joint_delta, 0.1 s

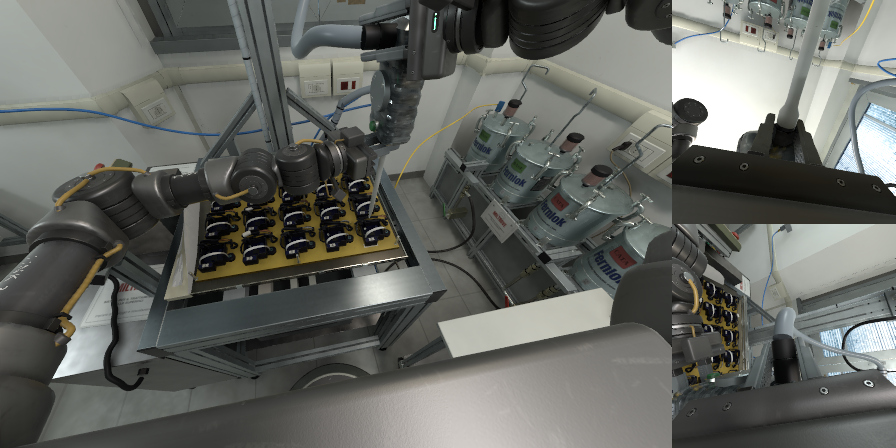R joints 110 48 -63 129 -62 -16 -125, 532 -134 1377, 74 62 -27, 29 7 95, 31. L joints 79 12 -87 103 0 -20 79, 540 -199 1201, 33 -94 -1, 94 33 2, 26. Torso joints 775. Base. Head -10 51. Camera 126 -16 1465, 62 -10 -78, -17 -99 0

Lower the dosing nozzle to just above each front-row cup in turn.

R479522500517508499481470 L474486494479521511477474 B500500500 E500500
